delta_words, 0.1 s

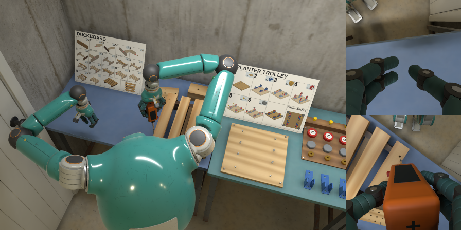R -101 1186 883, -5 100 -5, -93 -6 -36, 35, tips 0 -23 143, 12 29 147, -12 29 147. L -426 1351 935, -1 100 2, -89 -1 45, 13, tips 0 15 146, 12 -14 147, -12 -14 147. Base. Camera 1483, -1 81 59, 100 1 0

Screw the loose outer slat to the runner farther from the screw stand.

R right 2 down 5 near 2 ccw 1 close 15t500533483i500468488m500467487 L right 0 open 1t500500500i500500500m500500500 B500500500
